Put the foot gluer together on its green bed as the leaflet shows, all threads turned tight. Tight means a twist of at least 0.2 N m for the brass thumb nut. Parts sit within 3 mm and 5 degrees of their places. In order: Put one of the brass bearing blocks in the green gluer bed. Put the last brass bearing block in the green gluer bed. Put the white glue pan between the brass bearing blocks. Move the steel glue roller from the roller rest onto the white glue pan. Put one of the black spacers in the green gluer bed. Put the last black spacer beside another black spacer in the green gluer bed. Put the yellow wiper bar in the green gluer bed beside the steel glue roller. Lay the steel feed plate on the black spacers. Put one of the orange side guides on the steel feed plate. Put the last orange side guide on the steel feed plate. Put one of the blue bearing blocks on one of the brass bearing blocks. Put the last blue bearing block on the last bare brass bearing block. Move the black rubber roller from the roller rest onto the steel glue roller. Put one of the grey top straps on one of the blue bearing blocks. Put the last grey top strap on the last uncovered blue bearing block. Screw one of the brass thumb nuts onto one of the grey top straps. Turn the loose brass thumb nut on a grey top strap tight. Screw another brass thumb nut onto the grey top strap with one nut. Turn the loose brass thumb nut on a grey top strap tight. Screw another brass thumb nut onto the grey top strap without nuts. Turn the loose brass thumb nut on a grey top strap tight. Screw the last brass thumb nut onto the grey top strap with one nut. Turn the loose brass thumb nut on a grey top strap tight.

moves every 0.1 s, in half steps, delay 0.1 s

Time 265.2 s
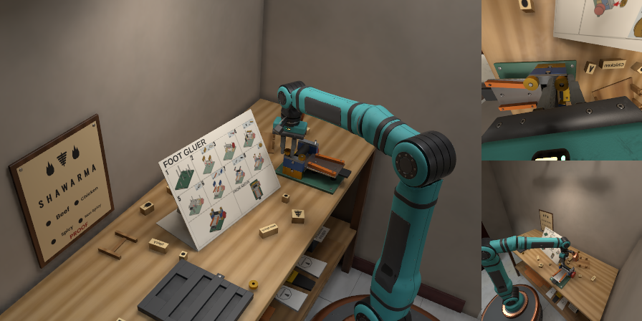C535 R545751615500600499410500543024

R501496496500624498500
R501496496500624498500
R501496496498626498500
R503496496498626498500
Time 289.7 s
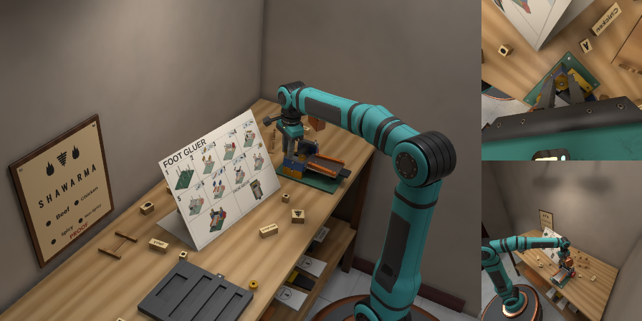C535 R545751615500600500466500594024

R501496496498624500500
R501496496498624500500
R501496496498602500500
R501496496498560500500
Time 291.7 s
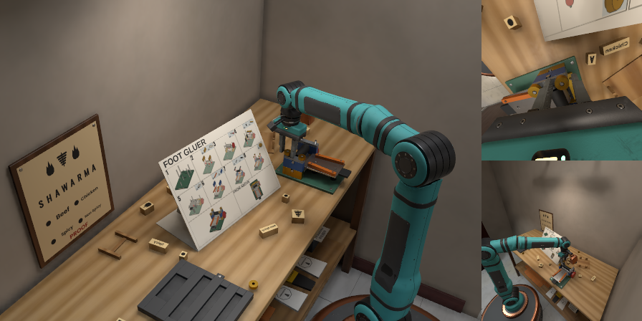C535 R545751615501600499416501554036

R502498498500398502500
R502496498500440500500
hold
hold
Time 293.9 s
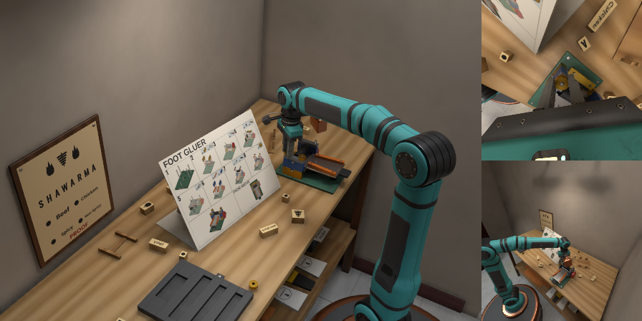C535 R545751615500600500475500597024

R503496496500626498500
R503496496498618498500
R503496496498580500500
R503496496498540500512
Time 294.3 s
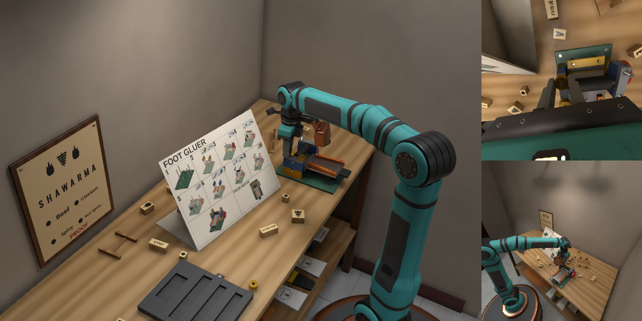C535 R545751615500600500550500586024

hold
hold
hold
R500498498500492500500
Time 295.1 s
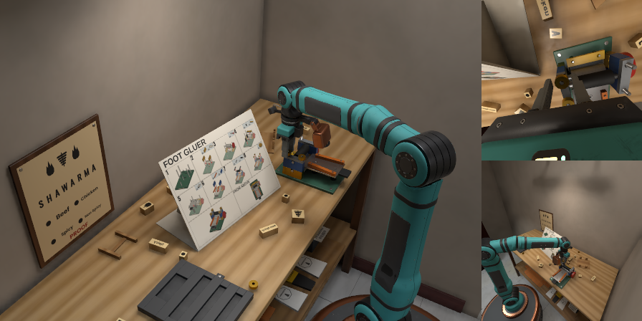C535 R546751615500600499545501589036

R500498498502376500500
R501496496500376500500
R500496498500376500500
R500498498500374502500
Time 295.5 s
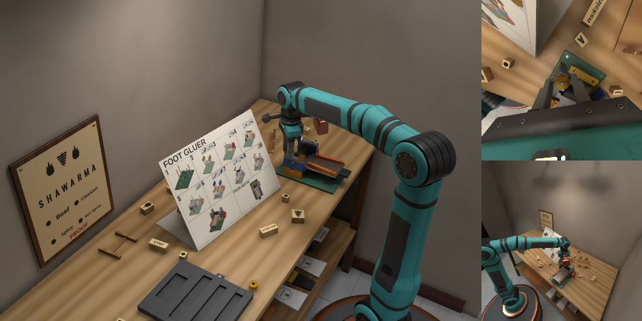C535 R546751615500600499469501595036

R500498498500374502500
R503498496500376502500
R500498498502376502500
R500498498502384502500
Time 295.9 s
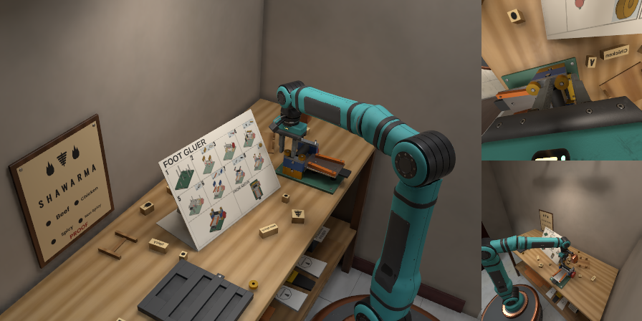C535 R546751615500600499407501537036

R500496498502418500500
hold
hold
hold
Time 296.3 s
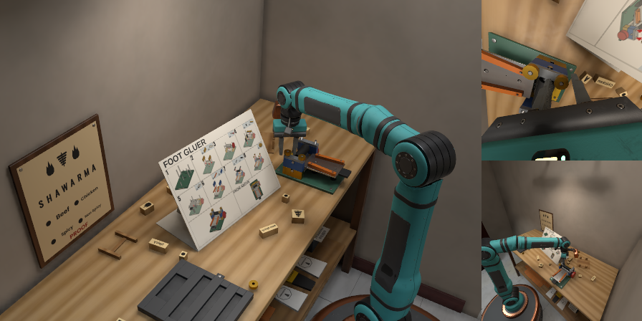C535 R545751615500600500400500492036

hold
R502498498500500500478
hold
hold
hold
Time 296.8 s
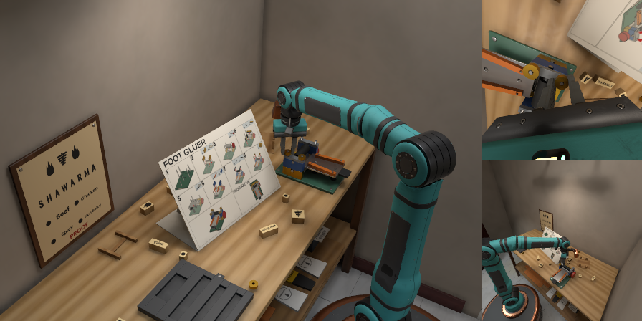C535 R546751615500600500400500491025

R500498498500524500500
R501498496500564500500
R501498496500598500500
R500498498500614500500
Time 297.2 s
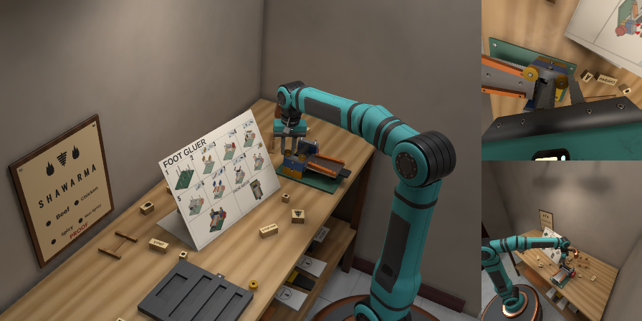C535 R546751615500600500400500507024

R500498498500620500500
R500498498500620500500
R501498496500620500500
R501498496500620500500
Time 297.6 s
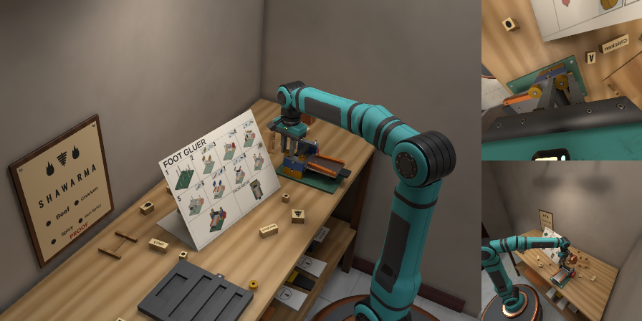C535 R545751615500600500430500572024

R501498496500612500500
R501498496500594500500
R501498496500574500500
R501498496500556498500
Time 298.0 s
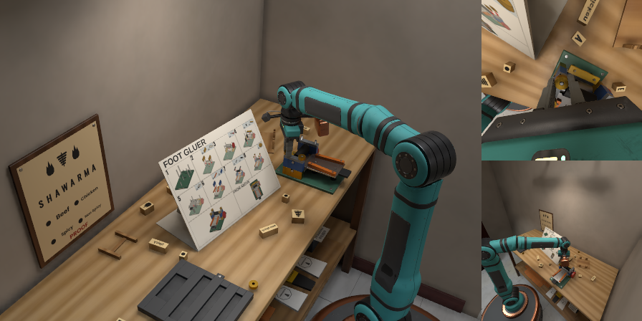C535 R545751615500600500493500600024

R501498496500540498500
hold
hold
hold
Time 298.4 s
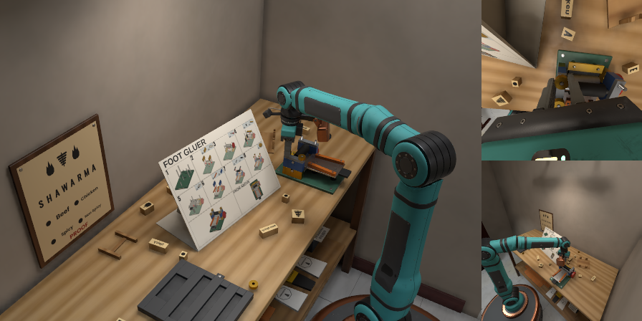C535 R545751615500600500520500598024

hold
R500498498500500500500
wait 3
R500498498500500500511
hold
hold
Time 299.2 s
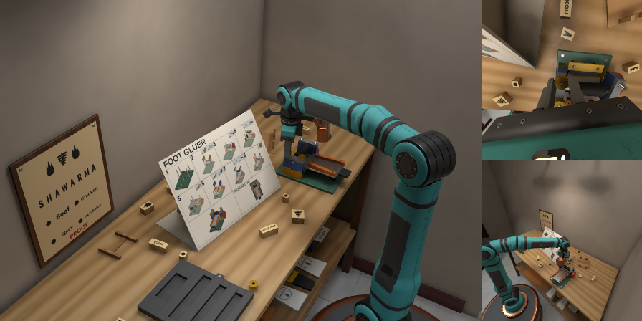C535 R545751615501600500521500598035

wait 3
R501484496
R499472494
R497456490500498500500
R495448481500494500500
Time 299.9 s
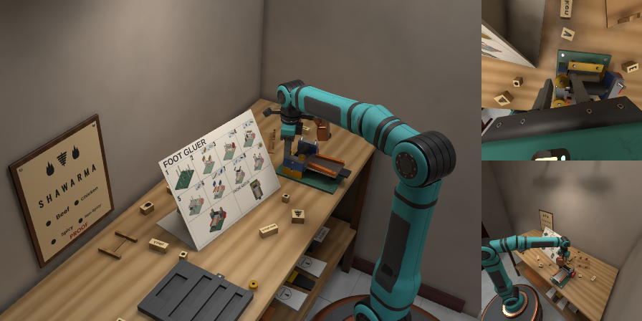C535 R545749615501600500521500598035

R489448452500486500500
R481458419500478500506
R474474385500468500500
R468490366500462500500
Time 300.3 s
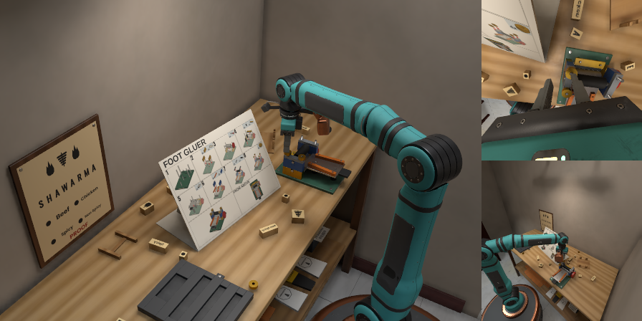C535 R543740605501600500511500599041

R466502356500454502500
R464510354500450502500
R464514352500444502500
R464516354498442500500
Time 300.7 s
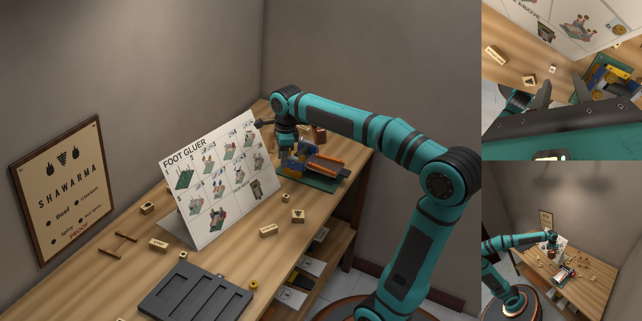C535 R537740583501600500487500599041

R466518352498440500500
R466518354498438500500
R466520352498436502500
R466518352498436502500
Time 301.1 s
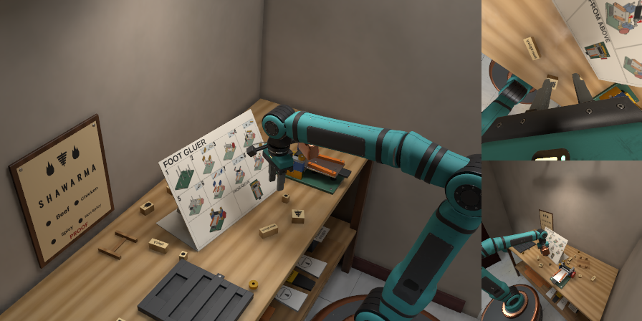C535 R531744556501600501452500588041

R464518354498436502500
R464518354498438502500
R464520354498440502500
R466522352498442502500
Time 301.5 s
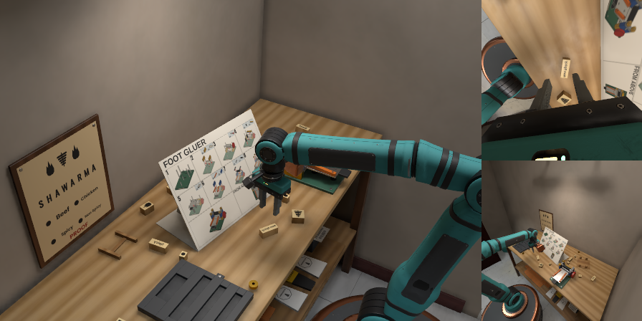C535 R524747530501600501422500562041

R466526354498446502500
R466530356498450502500
R468536366498458502500
R472540381498464502500
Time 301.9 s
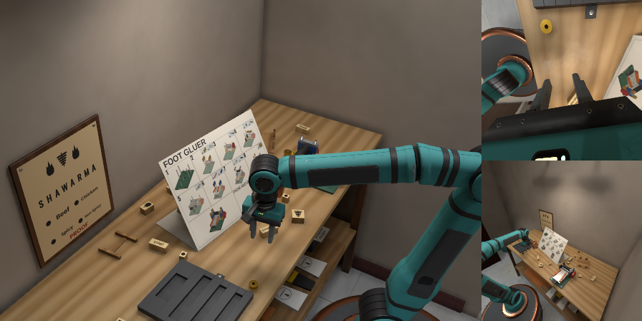C535 R518752504500600501405500532041

R478542408498474500500
R485540435496482499500
R491536462496488501500
R497530479498492502500
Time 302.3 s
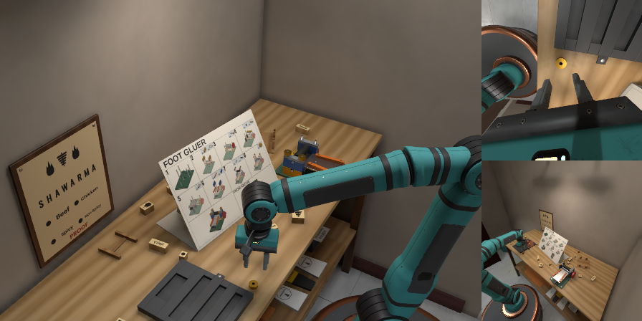C535 R514759486500600501401500514041

R499518492
hold
hold
hold
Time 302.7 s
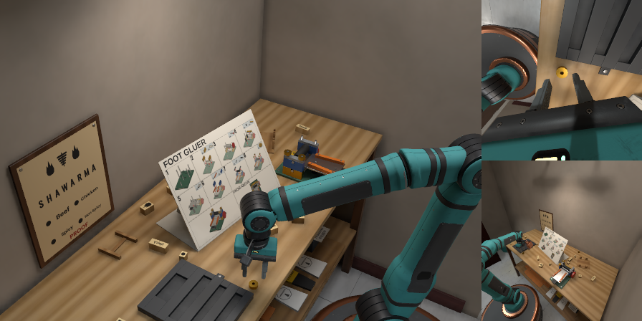C535 R513764484500600500401500510041

hold
hold
R502498500
R502498502
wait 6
R502512498
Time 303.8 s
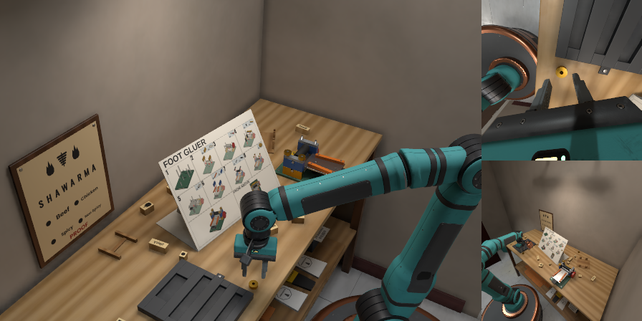C535 R513764484500600500401500510041

R501528496
R501542496
R503546496
R502540498
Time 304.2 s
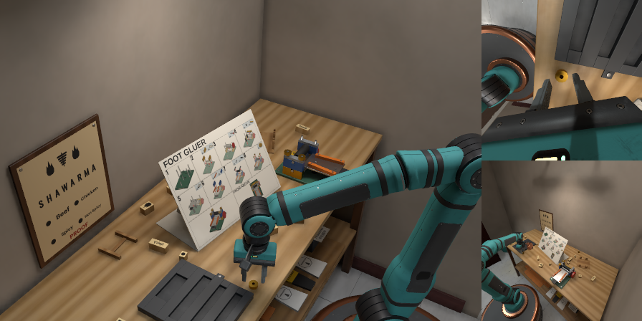C535 R513769484500600500401500510041

R504530501
R502516500
hold
hold
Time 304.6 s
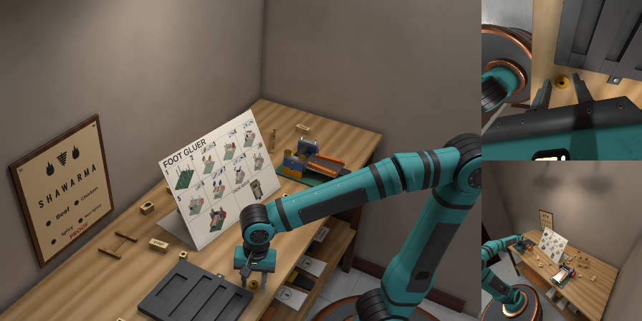C535 R513774484500600500401500510041

R502498500500500500473
hold
hold
hold
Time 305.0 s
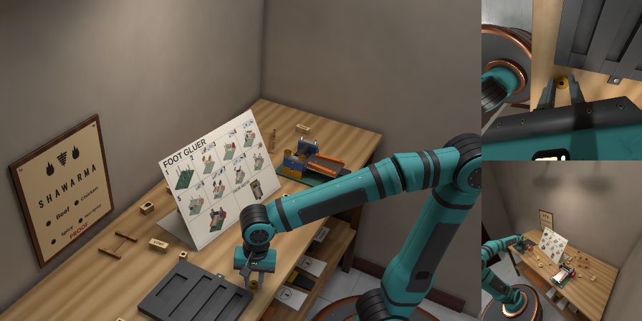C535 R513774484500600500401500510024

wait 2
R502486498
R502472500
R504454501
R502448500500496500500
R502454500500482500500
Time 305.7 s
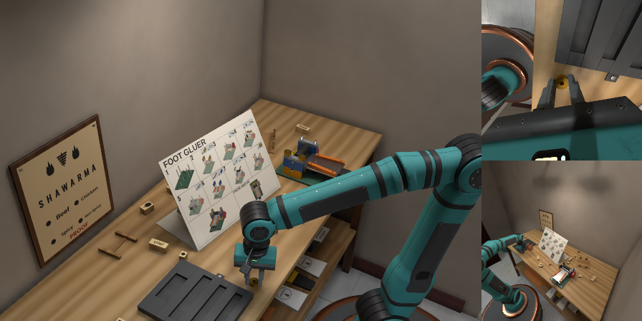C535 R513770484500600500401500510024

R502466500500468500500
R502478500500456500500
R502482498500448500500
R502484498500448500500
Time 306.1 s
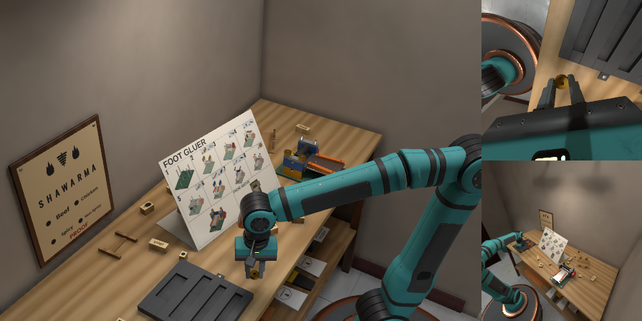C535 R514764484500600500400500494024

R502486500500450500500
R502492500500454502500
R502498500500456502500
R502502498500458500500
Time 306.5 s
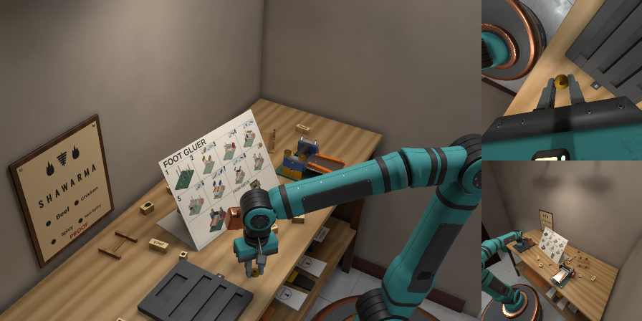C535 R514762484500600500407500463024

R502504500500462500500
R500504500500464500500
R502504500500466500500
R502500498500468500500
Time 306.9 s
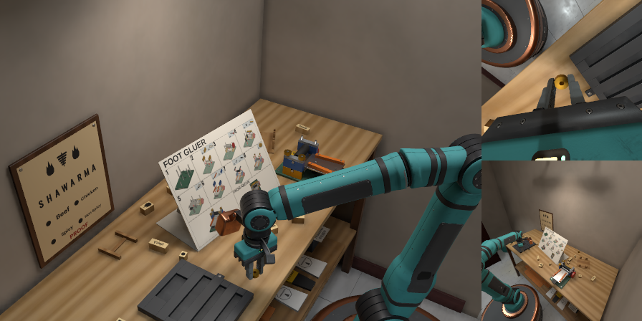C535 R514763484500600500420500441024

R502498498500472500500
R502494500500474502500
R502492500500474502500
R502492500500476500500
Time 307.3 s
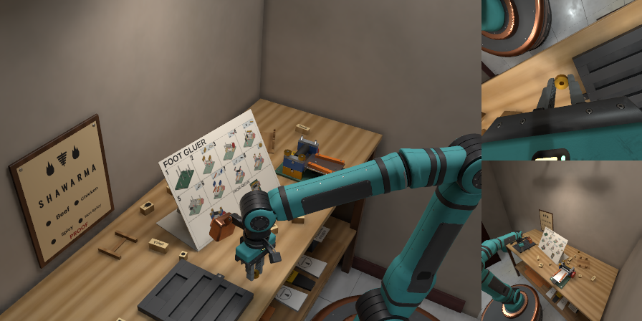C535 R514763484500600500432500426024

R500492500500476500500
R500494500500478500500
R502492500500480500500
R502492498500480500500
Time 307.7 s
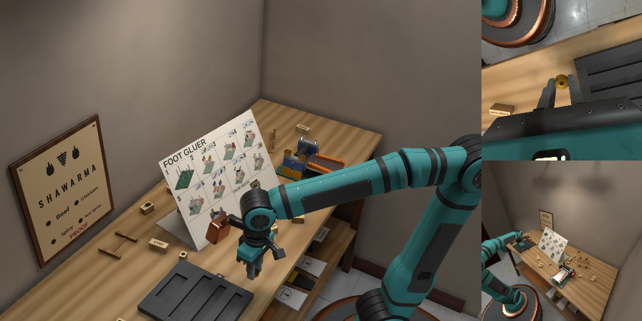C535 R513762484500600500444500417024

R502492498500480500500
R502492498500480500500
R502492500500482500500
R502492500500482500500
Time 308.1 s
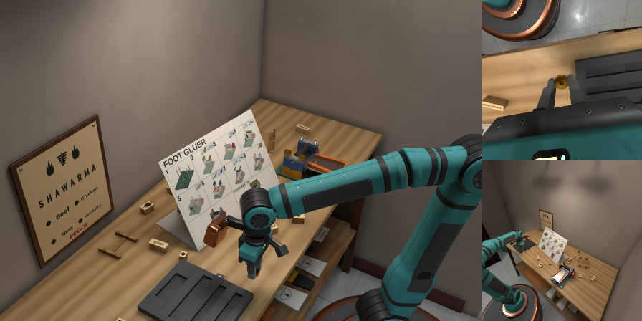C535 R513761484500600500455500411024

R502492500500484500500
R502492500500486500500
R502492500500488502500
R502494500500492502500
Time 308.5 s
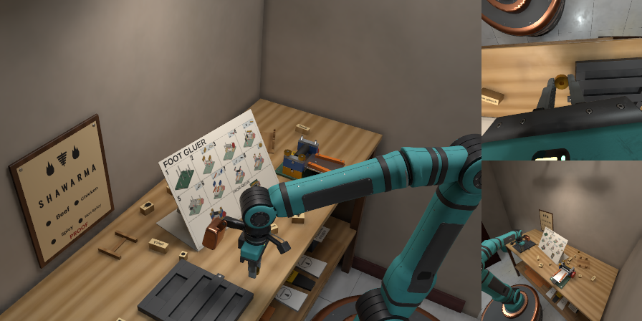C535 R513760484500600500466500406024

hold
hold
hold
B500498500
B500491500
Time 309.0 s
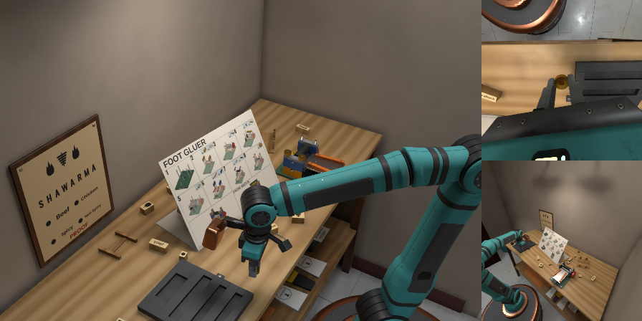C535 R514759484500600500468500405024

B500482500
B500472500
B500463500
B500455500
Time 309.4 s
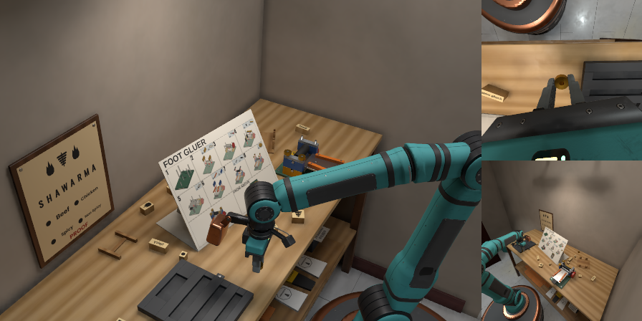C535 R517759490500600500468500405024

R502498500 B501448500
B501442500
B500437500
B500433500
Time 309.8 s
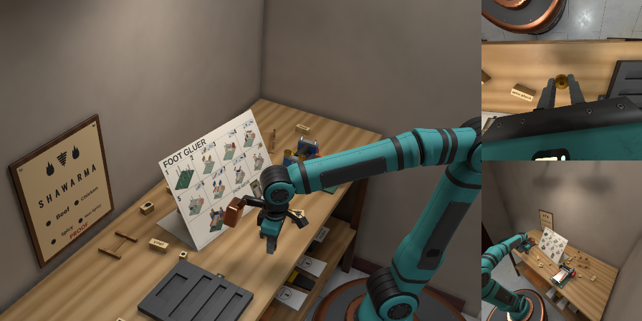C535 R530759512500600500468500405024

B500431500
B501431500
B501432501
B501434501
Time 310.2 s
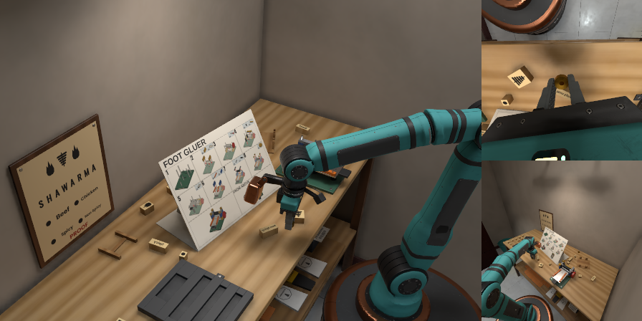C535 R543759534500600500468500405024

B500437500
B500442500
B500448500
B500455500
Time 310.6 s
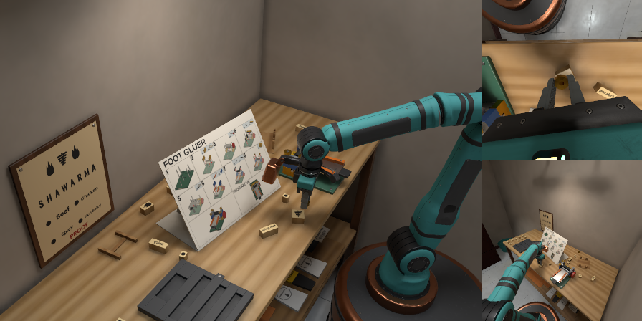C535 R557759558499600500468499405024

B500463500
B500472500
B500482500
B500491500
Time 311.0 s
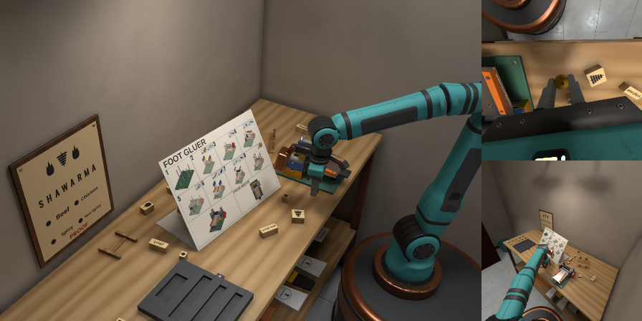C535 R566759572499600499468499405024

hold
hold
hold
hold
